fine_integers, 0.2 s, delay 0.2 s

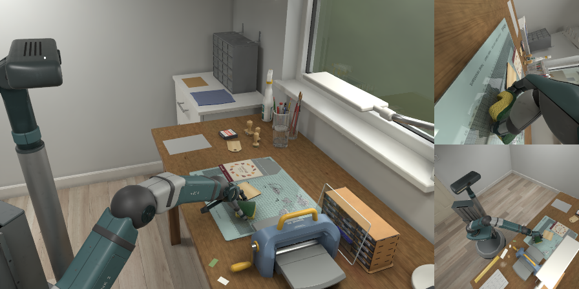R 164 748 21, 45 27 -85, -44 90 5, 58, tips 14 8 124, 21 82 126, 4 81 125. Camera 559 -225 851, -40 78 -47, 89 45 -1
16428,74776,2135,-5767,25455,2253,5813,1436,806,12437,2078,8156,12567,418,8082,12489

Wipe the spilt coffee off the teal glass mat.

14340,78819,5654,-5994,25153,2951,4441,1472,1453,12451,2066,7801,12539,436,7901,12495
